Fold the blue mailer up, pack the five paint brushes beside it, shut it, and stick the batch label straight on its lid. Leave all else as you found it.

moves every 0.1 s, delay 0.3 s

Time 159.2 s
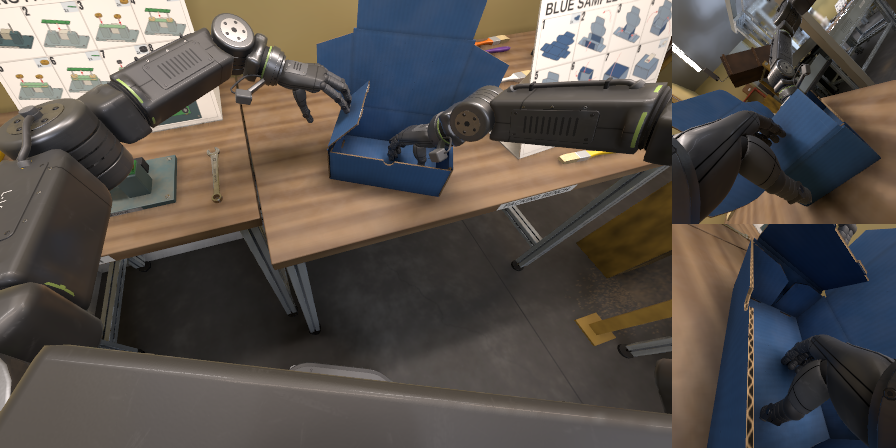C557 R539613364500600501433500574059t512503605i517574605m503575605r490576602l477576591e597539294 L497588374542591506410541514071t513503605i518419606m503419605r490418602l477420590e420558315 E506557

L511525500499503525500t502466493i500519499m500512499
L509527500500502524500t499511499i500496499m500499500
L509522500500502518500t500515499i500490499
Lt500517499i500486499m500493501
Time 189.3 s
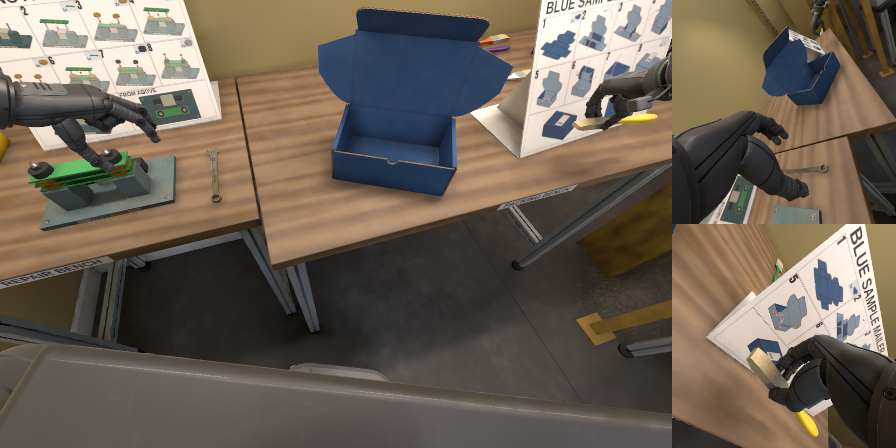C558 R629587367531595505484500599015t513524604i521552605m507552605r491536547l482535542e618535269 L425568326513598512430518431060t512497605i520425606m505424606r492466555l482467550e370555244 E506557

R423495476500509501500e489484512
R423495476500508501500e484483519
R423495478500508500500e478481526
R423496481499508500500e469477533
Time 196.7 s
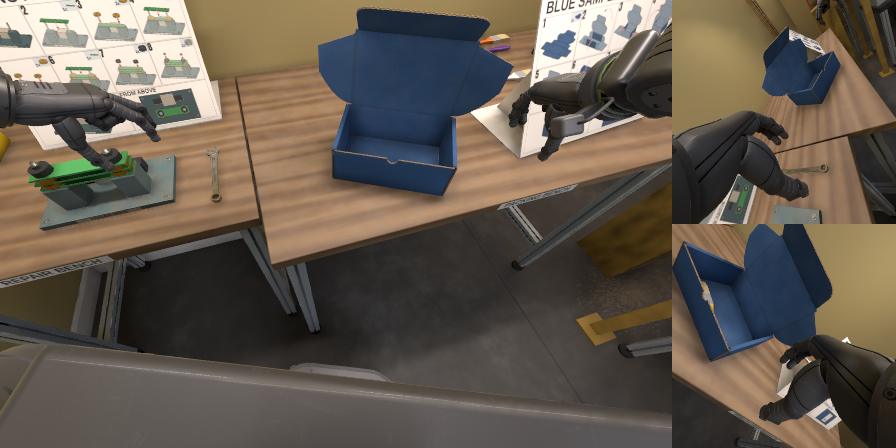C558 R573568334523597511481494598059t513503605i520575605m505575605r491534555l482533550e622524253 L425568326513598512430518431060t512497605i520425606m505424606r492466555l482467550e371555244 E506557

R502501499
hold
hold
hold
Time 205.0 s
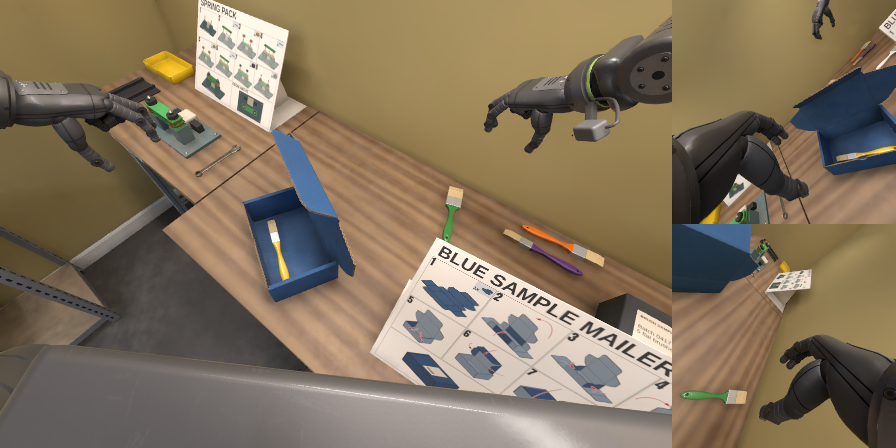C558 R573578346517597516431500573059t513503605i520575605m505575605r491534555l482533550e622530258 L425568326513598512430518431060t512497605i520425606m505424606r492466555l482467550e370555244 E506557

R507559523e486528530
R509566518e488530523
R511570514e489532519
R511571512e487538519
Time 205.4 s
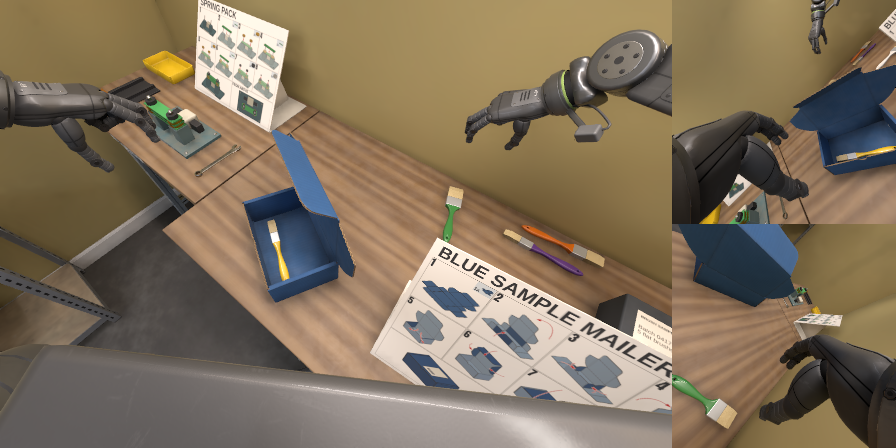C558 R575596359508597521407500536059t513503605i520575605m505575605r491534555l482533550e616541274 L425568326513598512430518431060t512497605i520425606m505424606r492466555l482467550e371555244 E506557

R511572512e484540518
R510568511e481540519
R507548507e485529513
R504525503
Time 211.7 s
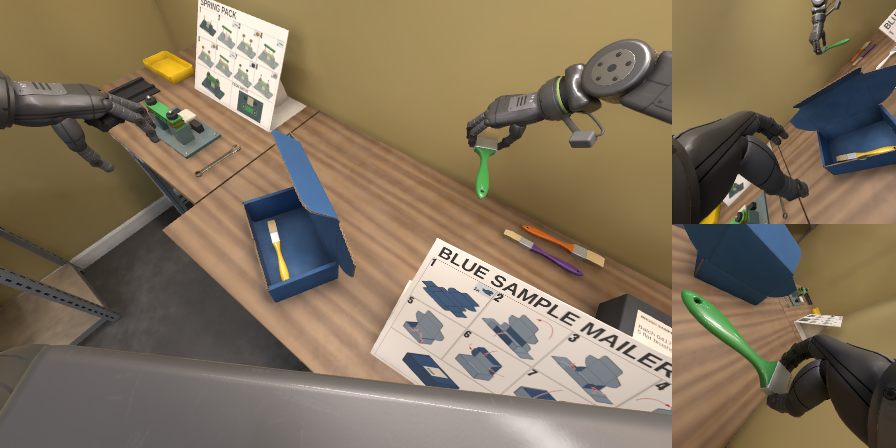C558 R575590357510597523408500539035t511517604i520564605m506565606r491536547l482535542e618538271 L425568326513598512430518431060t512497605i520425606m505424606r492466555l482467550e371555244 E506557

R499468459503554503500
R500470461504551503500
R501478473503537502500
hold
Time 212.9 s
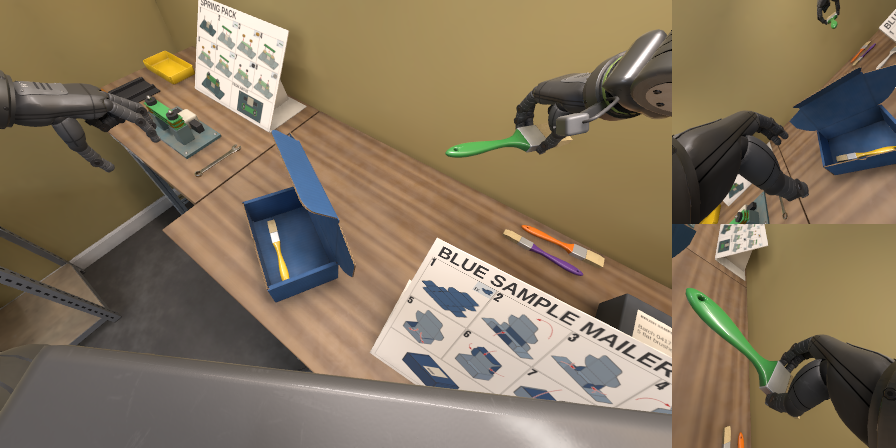C558 R574569334522597511482493598035t514517604i520565605m506565605r491537547l482535542e623528253 L425568326513598512430518431060t512497605i520425606m505424606r492466555l482467550e371555244 E506557

hold
hold
hold
hold
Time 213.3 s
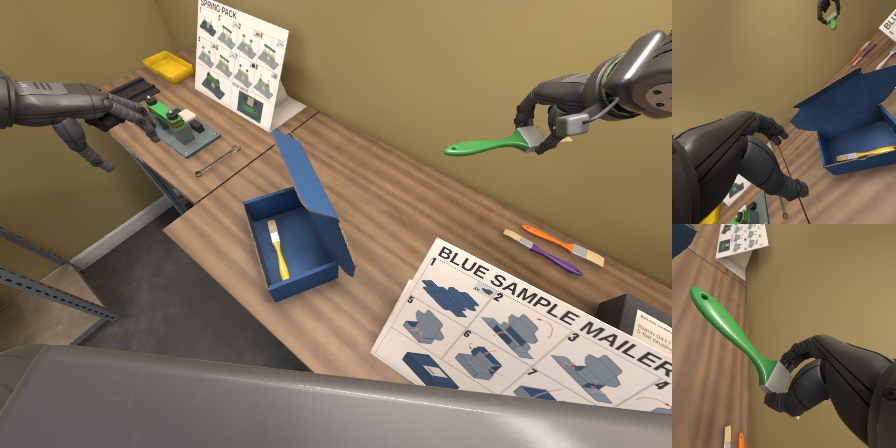C558 R574569334522597510482494598036t515517604i520565605m506565605r491537547l482535542e623528253 L425568326513598512430518431060t512497605i520425606m505424606r492466555l482467550e371555244 E506557

B497505499
B491513498
R498498498t500525492 B484522497
B478531496
B474539495
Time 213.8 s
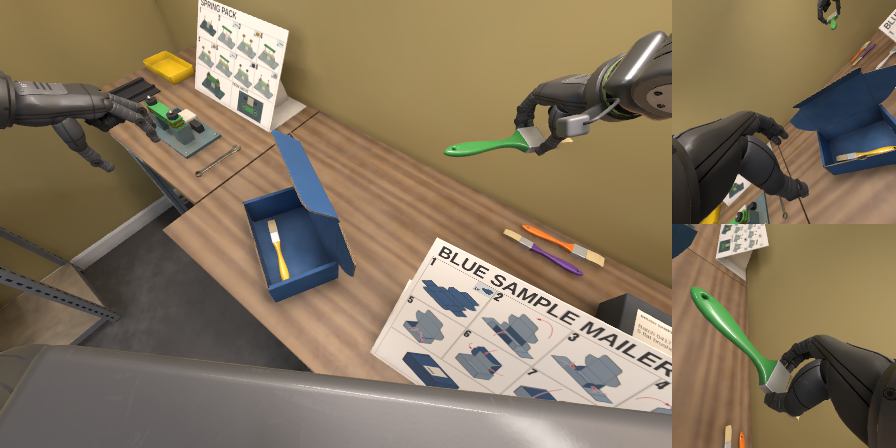C558 R574569334522597510482494598036t515517604i520565605m506565605r491537547l482535542e622528252 L425568326513598512430517431060t512497605i520425606m505424606r492466555l482467550e370555244 E506557

R495498497500500499500 B469545495
B466549494
R500500500 B464552493
B463554493
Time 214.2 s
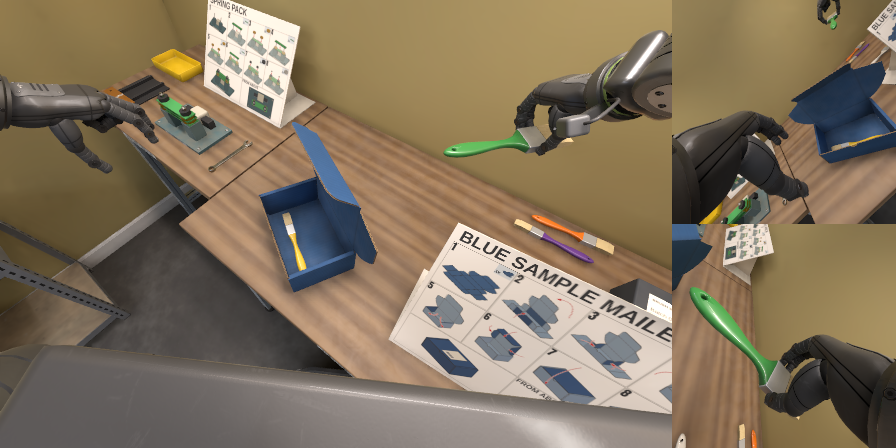C558 R574569334522597511482493598036t514517604i520565605m506565605r491537547l482535542e620528251 L424568326513598512430518431060t512497605i520425606m505424606r492466555l482467550e367555242 E506557

B462555493
B463553493
B466550493
B470545494
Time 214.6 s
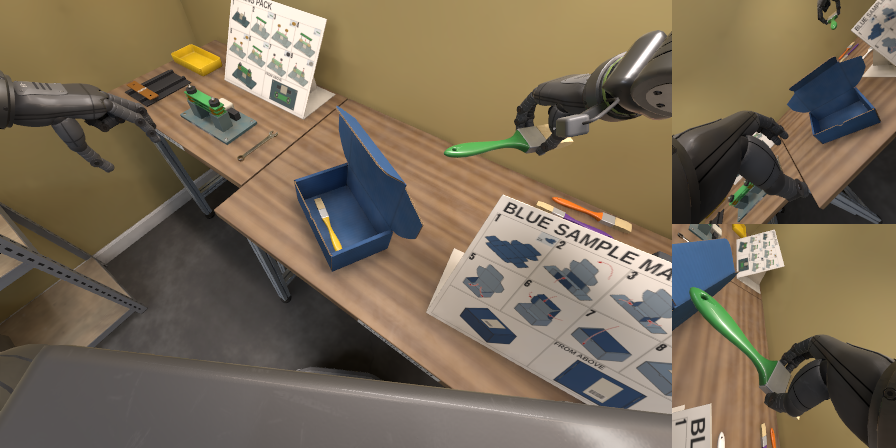C558 R574569334522597510482494598036t514517604i520565605m506565605r491537547l482535542e620528251 L425568326513598512430518431060t512497605i520425606m505424606r492466555l482467550e367555242 E506557

Rt499525492 B474538495
B478530496
B484522497
B491514498
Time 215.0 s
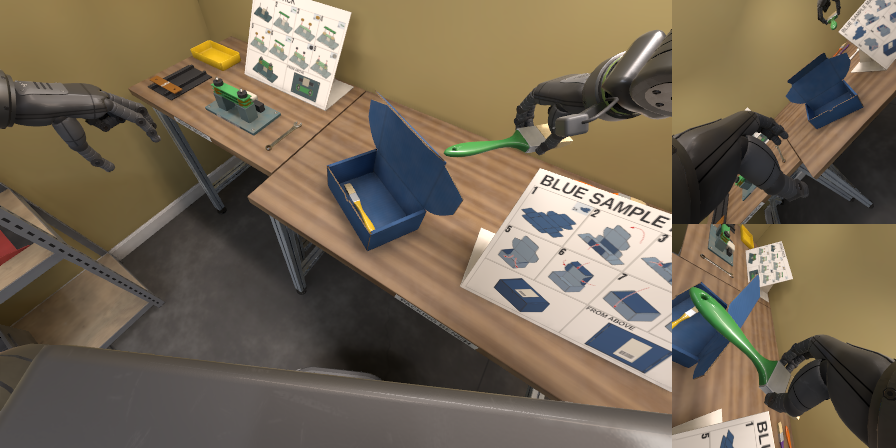C557 R575569334523597510482494598036t514517604i520565605m506565605r491537547l482535542e622528253 L425568327513598512430518431060t512497605i520425606m505424606r492466555l482467550e370555244 E506557

hold
hold
hold
hold
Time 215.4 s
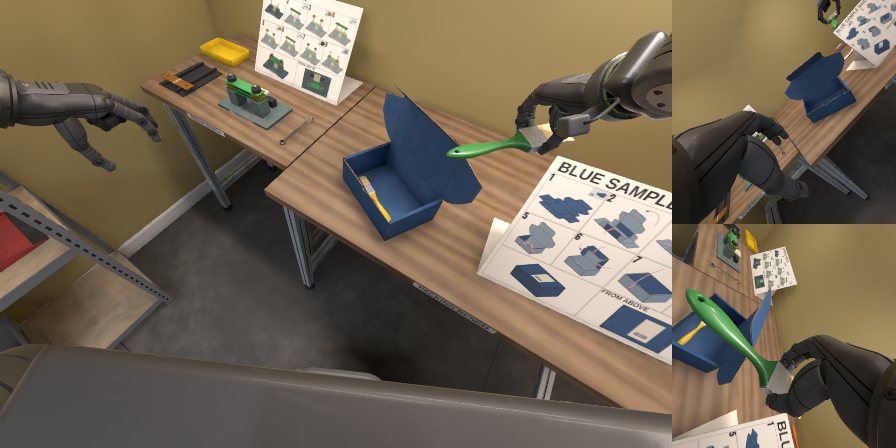C557 R575569334522597510482494598036t513517604i520565605m506565606r491537547l482535542e624528254 L425568327513598512430518431060t512497605i520425606m505424606r492466555l482467550e372555246 E506557

hold
hold
hold
hold
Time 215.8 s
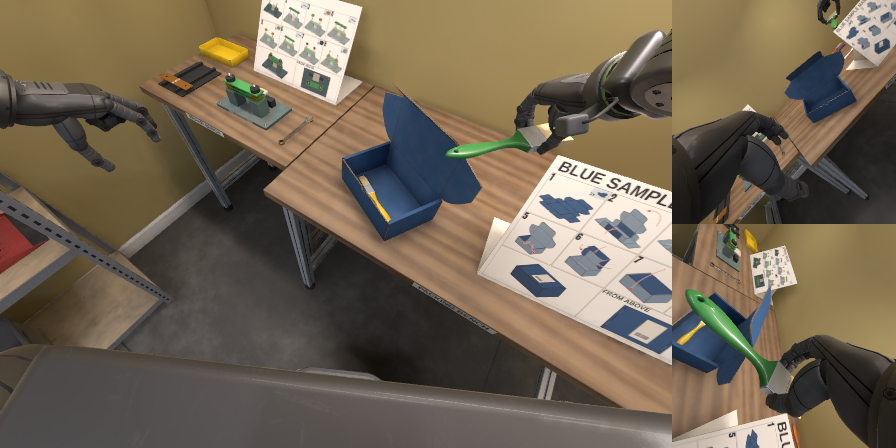C558 R574569334522597510482494598036t513517604i520565605m506565606r491537547l482535542e622528253 L425568326513598512430517431060t512497605i520425606m505424606r492466555l482467550e370555244 E506557

hold
hold
hold
Rt502525492
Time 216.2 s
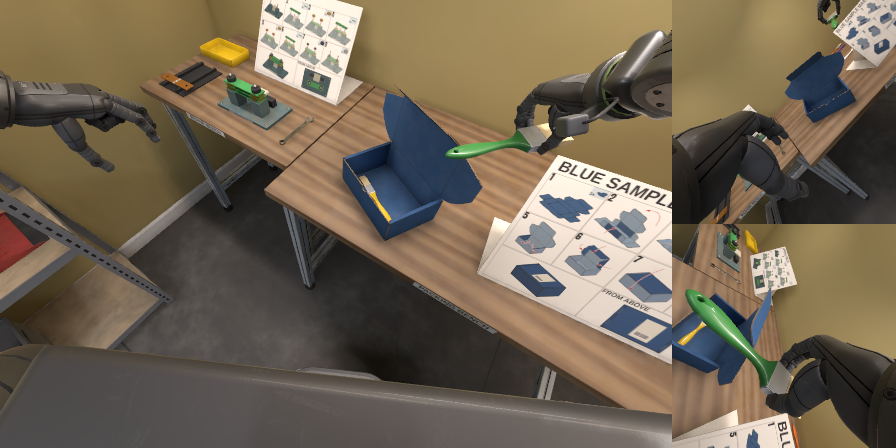C558 R574569334522597510482494598036t513517604i520565605m506565606r491537547l482535542e623528253 L425568326513598512430518431060t512497605i520425606m505424606r492466555l482467550e371555244 E506557

R499499498
R484508495500504500500
R462521490499509500500
R443531485499513500500t501526492i499491498
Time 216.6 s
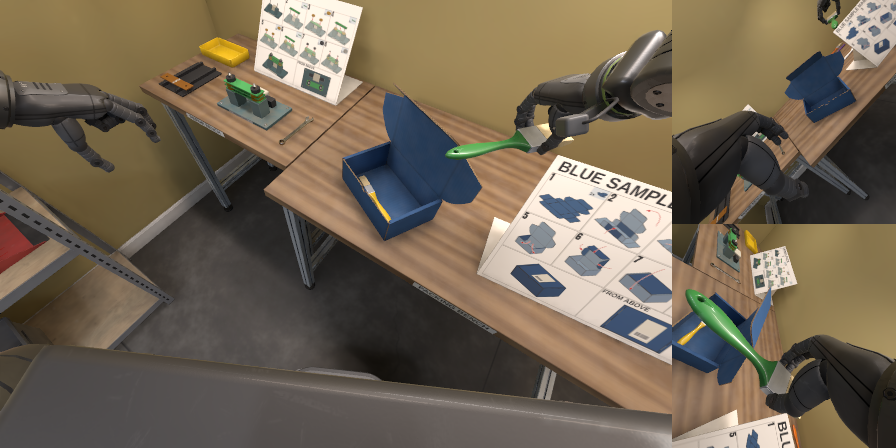C558 R574569334522597510482494598036t513517604i520565605m506565606r491537547l482535542e623528253 L425568326513598512430518431060t512497605i520425606m505424606r492466555l482467550e371555244 E506557

R433535483498514500500t502530490i499489498m499480493e455468561
R435538485499514500500t502533487i499487497m499479492e440461563
R444541489498515501500t503535486i499486497m499478491e429461559
R459547495498525501500e417468557
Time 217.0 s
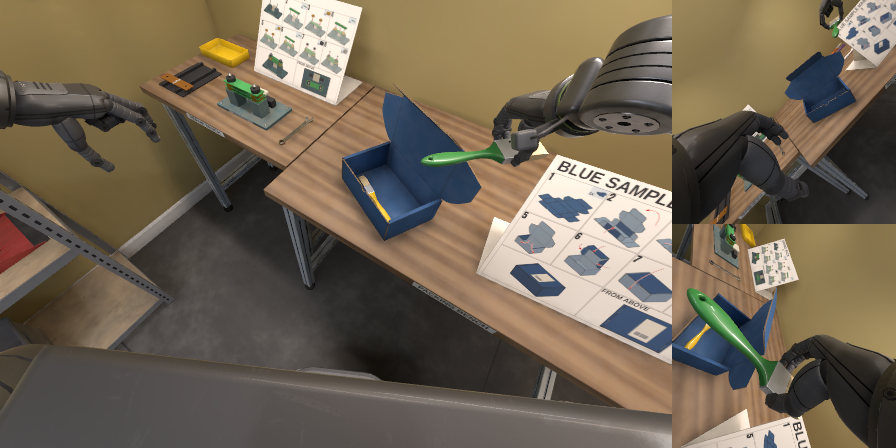C558 R561576331523597507492495600036t513517604i520565605m506565605r491537547l482535542e614521267 L425568326513598512430517431060t512497605i520425606m505424606r492466555l482467550e370555244 E506557

R473551502498539501500e407479554
R487556511499550501500m498478492e409499550
R497559518500555501500e429525545
R504556527500551501500e452542538
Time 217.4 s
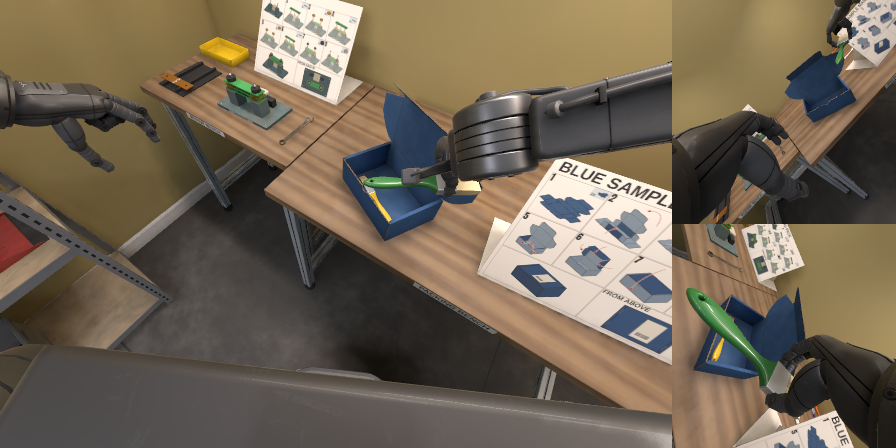C558 R544589327524597500510498599035t513517604i520565605m506564605r491537547l482535542e596511283 L425568326513598512430518431060t512497605i520425606m505424606r492466555l482467550e371555244 E506557

R507551535500544501500
R507540548500530501500
R505530559500516501500
R503523566
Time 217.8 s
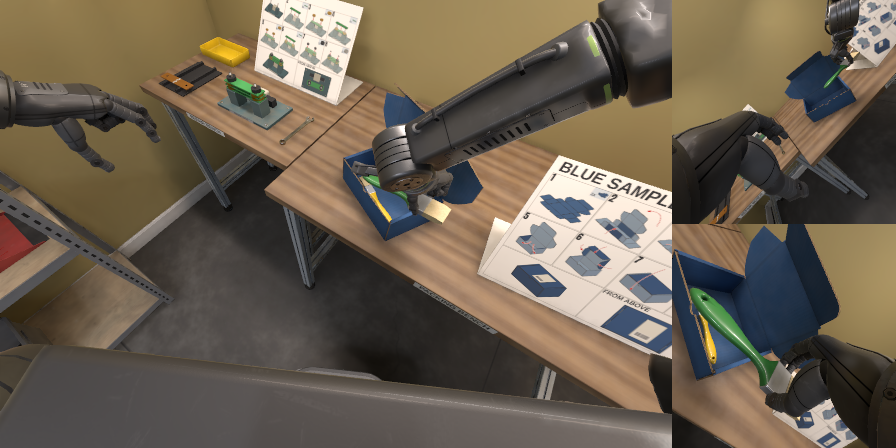C558 R542612334517597483571500571035t514517604i520565605m504564605r491537547l482535542e568520302 L425568326513598512430518431060t512497605i520425606m505424606r492466555l482467550e371555244 E506557

R502522565501501500500
R502531550
R503544530
R503553512
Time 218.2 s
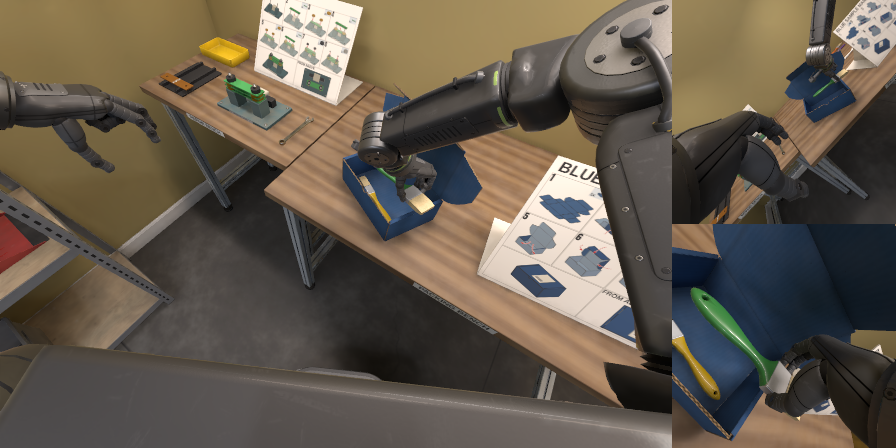C558 R542623355513597479584501555035t514517604i520565605m504564605r491537547l482535542e560538308 L425568326513598512430518431060t512497605i520425606m505424606r492466555l482467550e371555244 E506557

R503556503e490554497
R502550500e493552494
R503541499e495546493
R503527499e497530493
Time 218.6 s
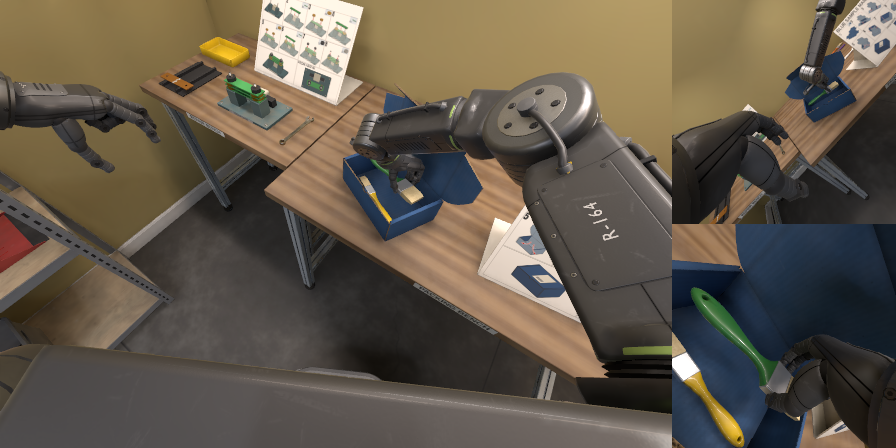C558 R542638365513597479584500555035t514517604i520565605m504564605r491537547l482535542e554555308 L425568326513598512430518431060t512497605i520425606m505424606r492466555l482467550e371555243 E506557

R503514498t501535486
hold
Rt500527492i499491499m501482495
Rt500525493i499492499m501483495
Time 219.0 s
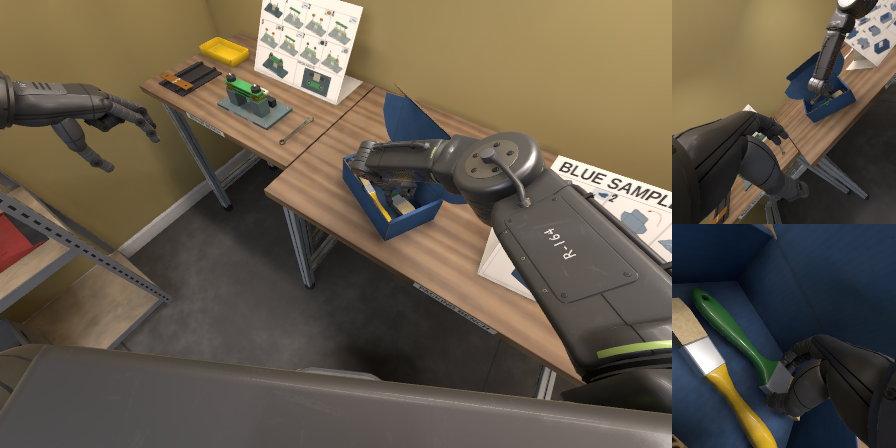C558 R542651365513597480584500555035t514517604i520565605m504564605r491537547l482535542e552567307 L425568326513598512430518431060t512497605i520425606m505424606r492466555l482467550e371555243 E506557

hold
hold
hold
R502499500
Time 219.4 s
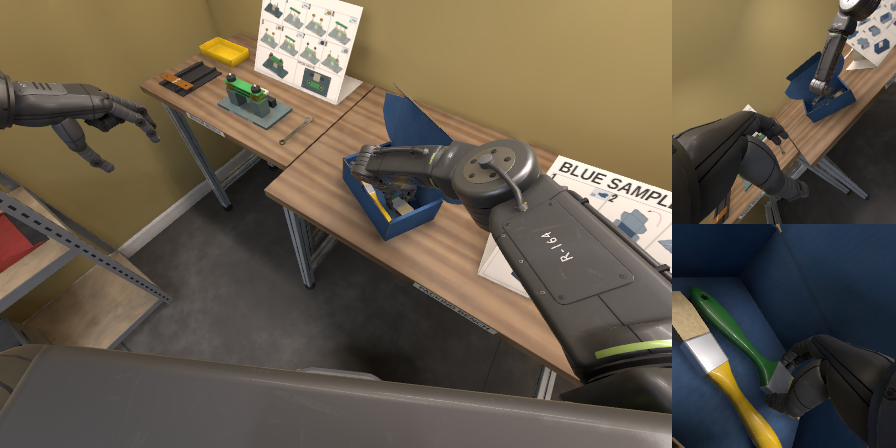C558 R542652365513597480583500555036t513517604i519565605m506565606r491537547l482535542e552567307 L425568326513598512430518431060t512497605i520425606m505424606r492466555l482467550e371555244 E506557

hold
hold
hold
Rt501524493i500492499m499484495
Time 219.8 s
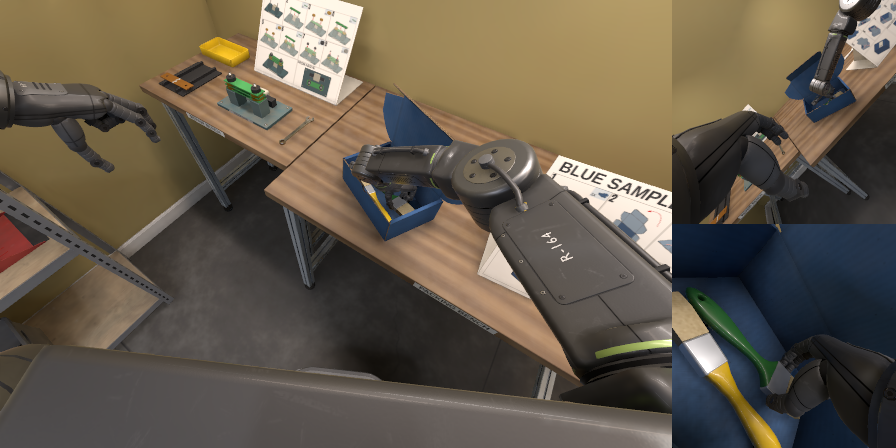C558 R543652366513597480583500555036t512516604i519565605m506565606r491537547l482535542e552568307 L425568326513598512430518431060t512497605i520425606m505424606r492466555l482467550e371555244 E506557

Rt500511498i500497500m500493498
Rt500499500i500501500m500500501
Rt500499500m500501500
Rt500498500i500502500m500501500
Ri500502500m500502499
Rt500497500i500504500m500504500
Rt500494500i500504500m500505500r500498503l500499503
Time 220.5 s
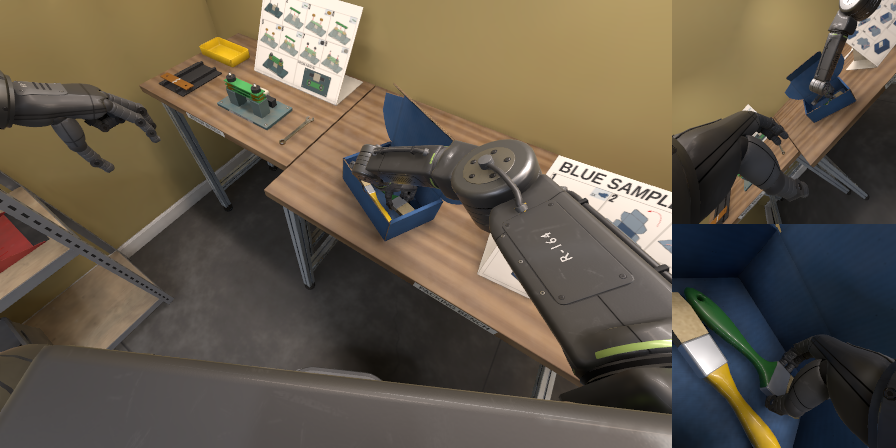C558 R543652366513597480583500555039t512514604i520566605m506566606r491537547l482535542e552568307 L425568326513598512430518431060t512497605i520425606m505424606r492466555l482467550e371555244 E506557

Rt500495500i500502500m500502500r500497505l501497504
Rr500498506l500499504
Rt501499500i500499500l501498503
Rt501500500m499499499r500500504l501499502
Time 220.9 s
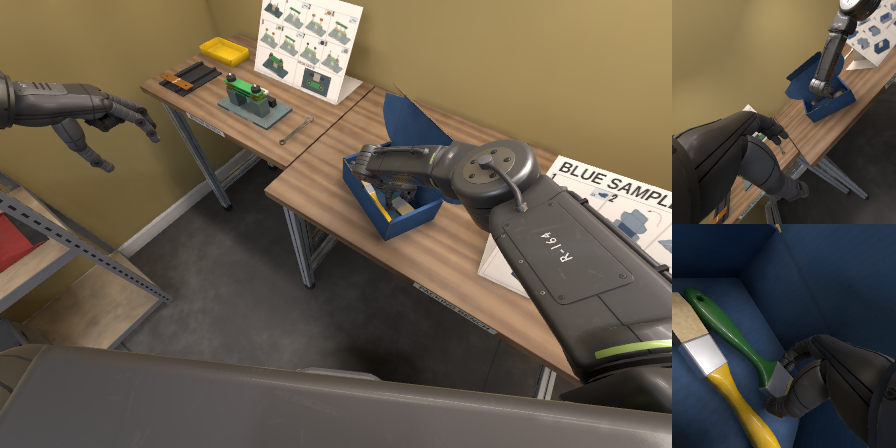C558 R543652366513597480583500555046t512511605i520570605m506570606r491536547l481535543e552568307 L425568326513598512430518431060t512497605i520425606m505424606r492466555l482467550e371555244 E506557

Rr500500502l501499502
Rr500500502
Rl500500501
R501487498l500500501
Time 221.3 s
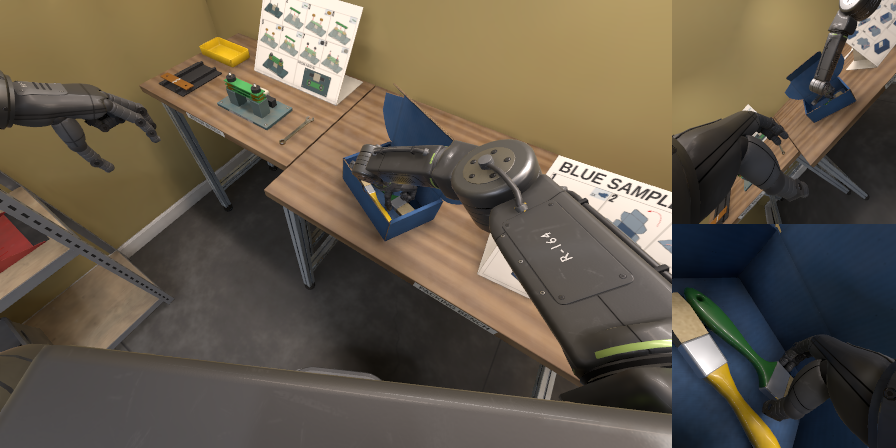C558 R543652366513597480583500555049t513509604i520570605m505570605r491534554l482532548e552568307 L425568326513598512430518431060t512497605i520425606m505424606r492466555l482467550e371555244 E506557

R501469498
R501448498
R501435496t500501500i500499500m500499500l500501501e518447505
R498434485t500505500i500495500m500495500e515437502 Le500500502
R495442469e510434498
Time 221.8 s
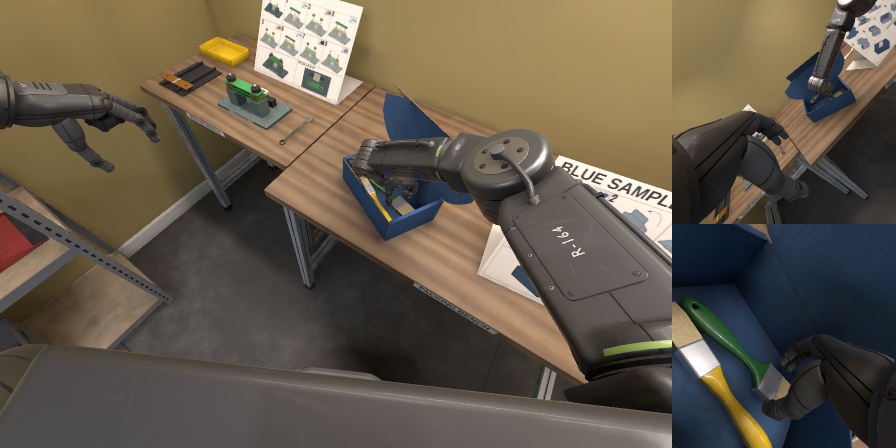C558 R543643365513597481583500555048t513509604i520570605m505570605r491534555l482532549e556561308 L425568326513598512430518431060t512497605i520425606m505424606r492466555l482467550e371555243 E506557

R492452452t500505500i500495500m500495500e511437493
R491459440499500500500t500504500i500496500m500496500e510441489
R494456438501492504500t500501500i500499500m501500500e522438481
R498449443505481510500t500511498i500495499m500495499r500500499l500500499e535433470
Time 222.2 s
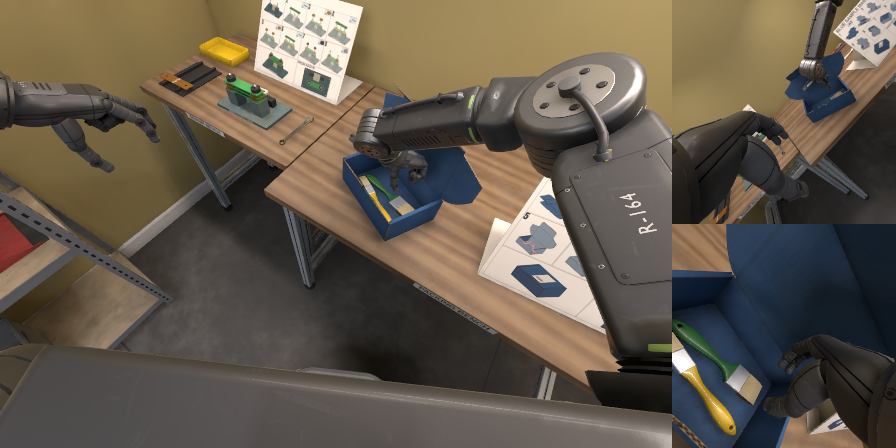C558 R541623357513597482583499556039t513513605i520565605m505565605r491534555l482533550e561538307 L425568326513598512430518431060t512497605i520425606m505424606r492466555l482467550e371555244 E506557

R503441449507472514500t500502500i500499500m500499500r500500501l501500500e551434458
R506436455508468516500t500509498i500495499m500495499r500500499l501500499e562443447
R511436465507469516500t500497501i500501501m500501501r500500501l501500500e569459440
R517439478506472515500e577484439
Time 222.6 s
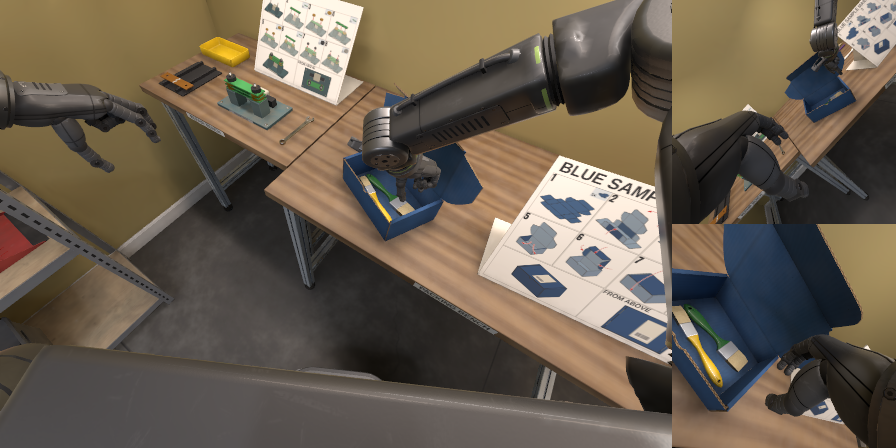C558 R539607338507599489571502570028t513520604i520561605m505561604r491534555l482533550e572516298 L425568326513598512430518431060t512497605i520425606m505424606r492466555l482467550e371555244 E506557

R527445497504479511500e573507446
R537451514501487507500i500501500e558515456
R546456529498492503500
R551459538496495502500
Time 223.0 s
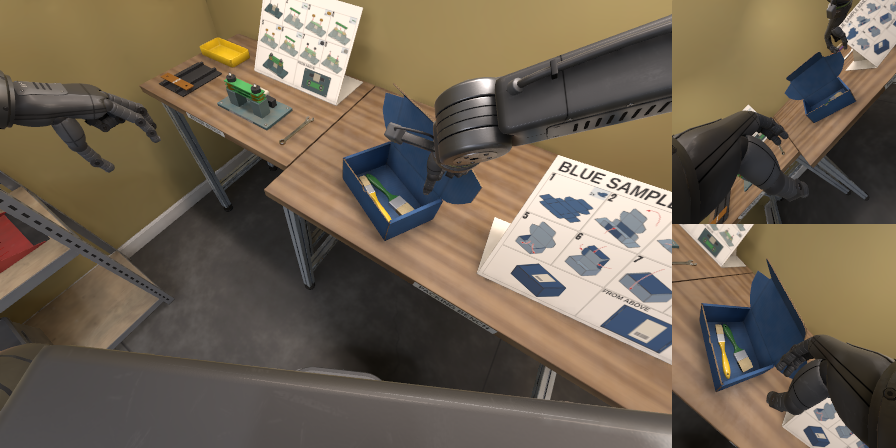C557 R542588331493600497546506589030t513518604i520561606m505561605r491534555l483533550e590506284 L425568326513598512430518431060t512497605i520425606m505424606r492466555l482467550e371555244 E506557

R541470532
R524483518
R509493505500499500500
hold
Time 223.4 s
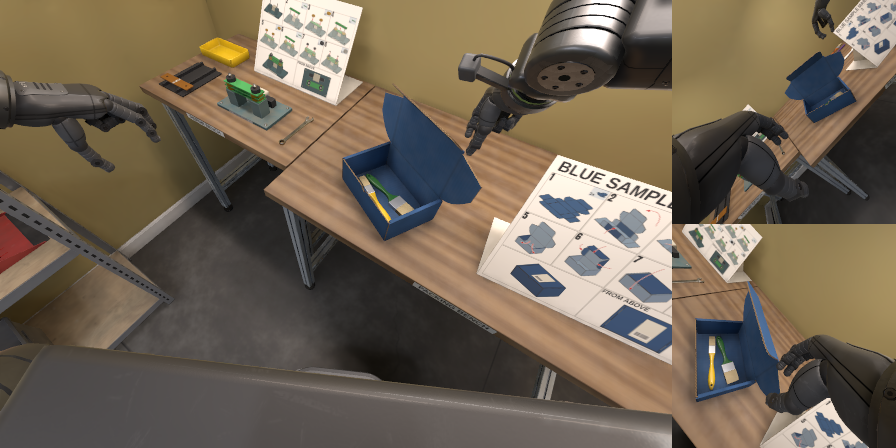C558 R559572342489599493536510593032t513517605i520562606m505562605r491534556l483533550e608511269 L425568326513598512430518431060t512497605i520425606m505424606r492466555l482467550e371555244 E506557

hold
hold
R501500499 B500499500
B502494500
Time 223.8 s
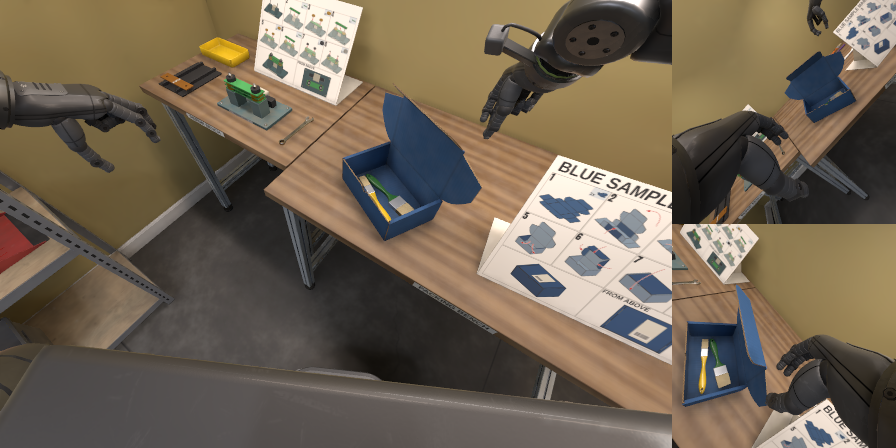C558 R561570343489599493535510593032t513517605i520562606m505562605r491534556l483533550e609512269 L425568326513598512430518431060t512497605i520425606m505424606r492466555l482467550e371555244 E506557

B505486500
B508477500
B511469501
B514461501
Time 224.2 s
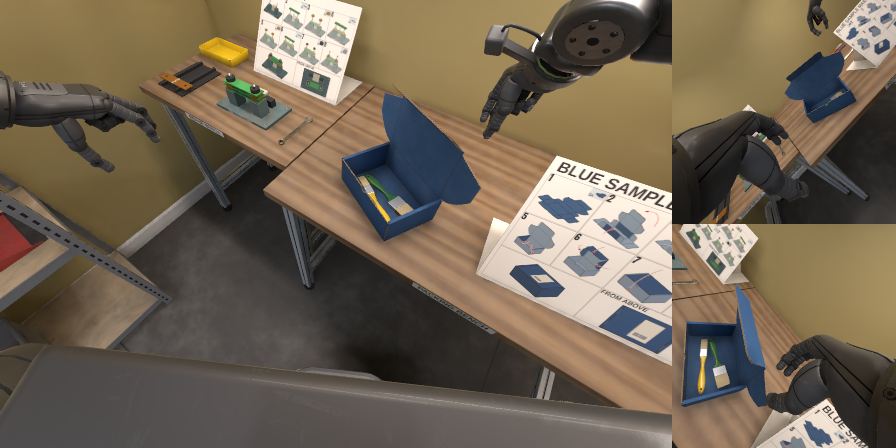C557 R561570343490599493535510593032t513517605i520562606m505562605r491534556l483533550e610512269 L425568326513598512430518431060t512497605i520425606m505424606r492466555l482467550e372555245 E506557

B517454500
B519448500
B520443501
B521439501
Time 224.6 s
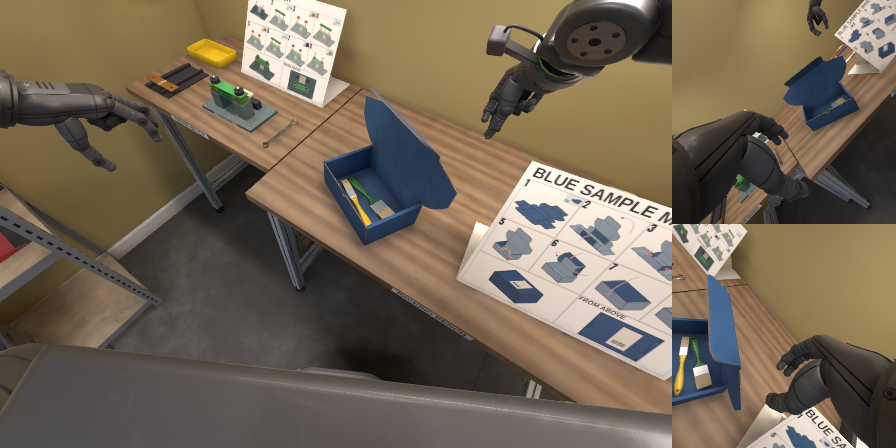C558 R562570344489599493536510593032t513517605i520562606m505562605r491534556l483533550e607512268 L426568326513598512430518431060t512497605i520425606m505424606r492466555l482467550e369555244 E506557

B522436501
B523435501
B523435501
B523436500
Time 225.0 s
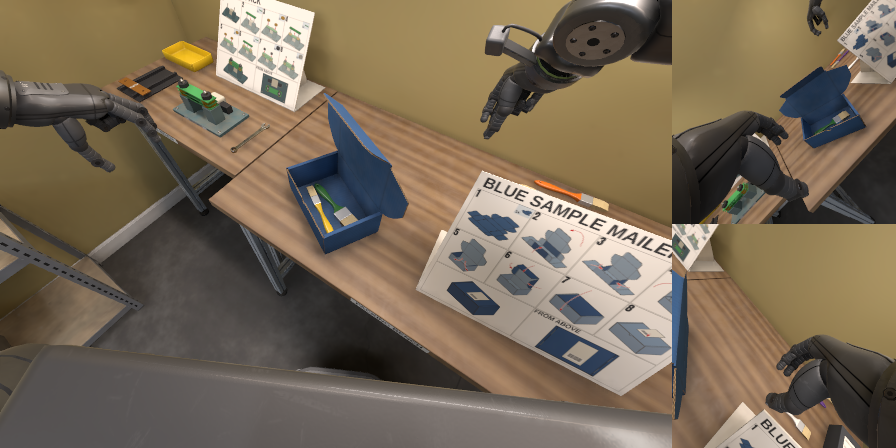C558 R561570343489599493535510593032t513517605i520562606m505562605r491534556l483533550e609512269 L425568326513598512430518431060t512497605i520425606m505424606r492466555l482467550e371555244 E506557

B522439500
B521442501
B519447501
B517453501
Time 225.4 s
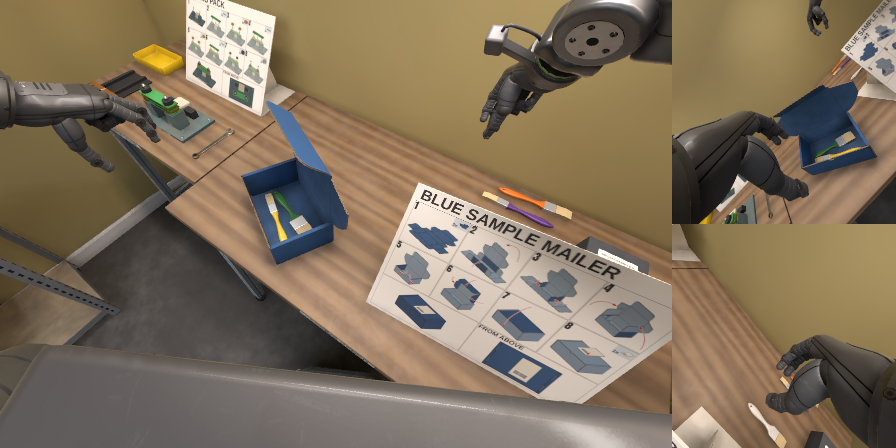C558 R561570343489599493535510593032t513517605i520562606m505562605r491534556l483533550e605512268 L425568326513598512430518431060t512497605i520425606m505424606r492466555l482467550e367555243 E506557

B514459500
B511467500
B509475500
B506484500
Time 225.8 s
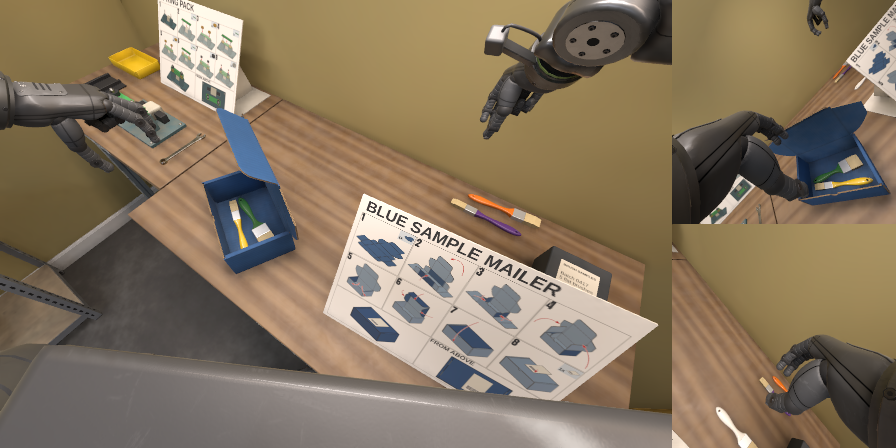C558 R561571343489599493535511593032t513517605i520562606m505562605r491534556l483533550e608512268 L425568326512598512430517431060t512497605i520425606m505424606r492466555l482467550e370555244 E506557

B503492500
hold
hold
hold
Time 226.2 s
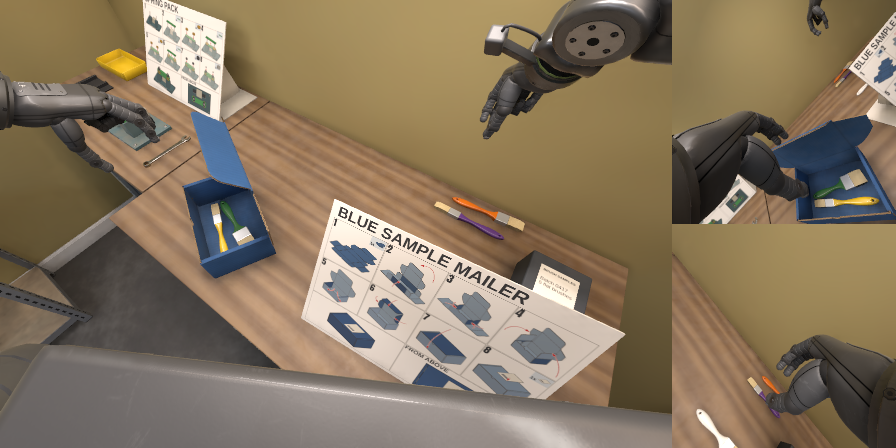C558 R560571343489599493535511593032t513517605i520562606m505562605r491534556l483533550e607512268 L424568326512598512430517431060t512497605i520425606m505424606r492466555l482467550e369555243 E506557

hold
hold
hold
hold
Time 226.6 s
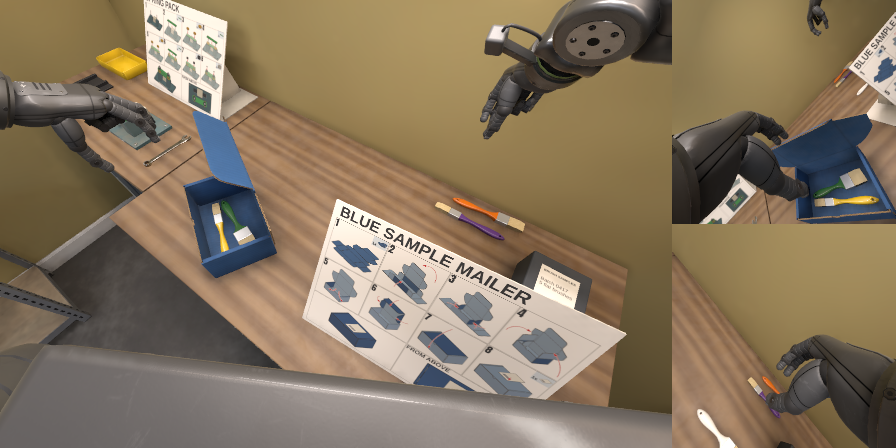C558 R561570343489599493535510593032t513517605i520562606m505562605r491534556l483533550e609512269 L425568326513598512430518431060t512497605i520425606m505424606r492466555l482467550e371555244 E506557

hold
R501522490497502501500e507514503
R502546481495504502500e511525506
R504564476493506503500e514535508
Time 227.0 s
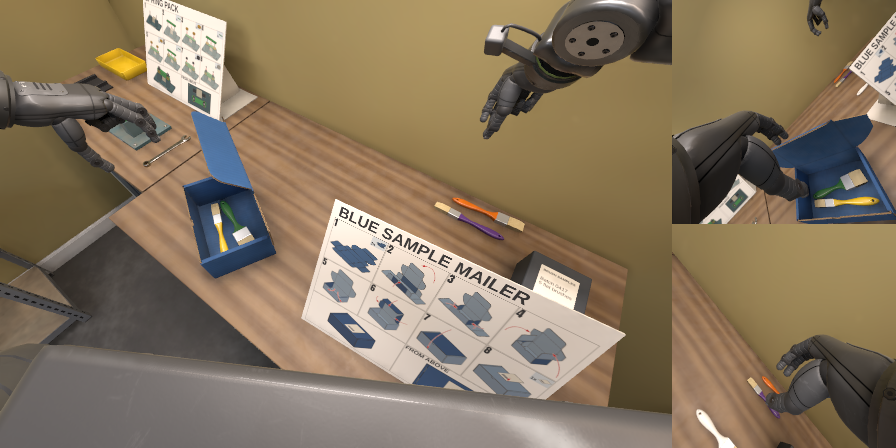C558 R561570343489599493535510593032t513517605i520562606m505562605r491534556l483533550e608512269 L425568326513598512430518431060t512497605i520425606m505424606r492466555l482467550e371555244 E506557

R504568475493506504500e513538508
R501569477494505503500e510540510
R499570479496504502500e508542511
R496571482498502501500e503544514
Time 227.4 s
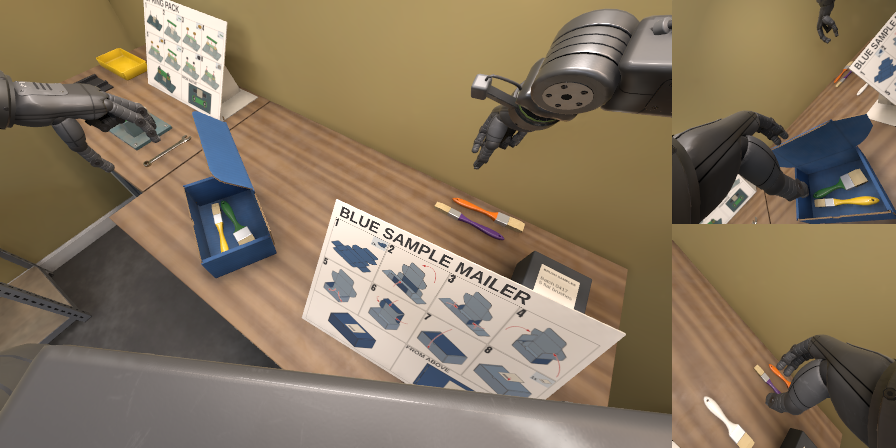C558 R561589337486598487540518590032t513517605i520562606m505562605r491534556l483533550e613522271 L425568326513598512430518431060t512497605i520425606m505424606r492466555l482467550e371555244 E506557

R495571485e502546513
R493572487
R494568489e496546513
R495547492e497534508
